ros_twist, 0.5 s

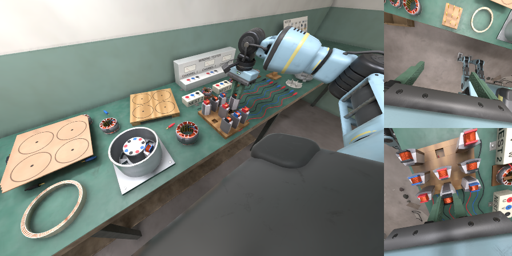R 486 -510 130, 0 0 -100, 100 -3 0, 24. L 279 432 434, 0 0 -100, 0 -100 0, 110. Base. Head -36 48. Camera 193 -47 465, 54 -39 -74, -59 -81 0

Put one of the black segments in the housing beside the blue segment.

right_twist: {linear: {x: 0.005, y: 0.115, z: 0.152}, angular: {x: 0.00, y: 0.00, z: -0.05}}
right_gripper: {position: 0.000}
left_twist: {linear: {x: 0.000, y: 0.000, z: 0.000}, angular: {x: 0.00, y: 0.00, z: 0.00}}
left_gripper: {position: 0.110}
cmd_vel: {linear: {x: 0.000, y: 0.000}, angular: {z: 0.000}}
head: {pan: 0.00, tilt: 0.00}
